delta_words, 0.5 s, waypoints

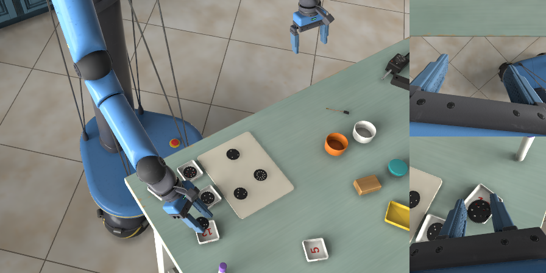R 36 1292 610, 62 72 -31, -44 -1 -90, 41. L 384 1192 1206, 17 97 -19, -92 9 -37, 94. Base. Camera 1342, 3 82 57, 100 -3 0

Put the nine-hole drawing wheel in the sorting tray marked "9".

R left 74 up 17 away 79 tipaway 1 ccw 19 tipleft 2 close 3 L right 0 B500500500
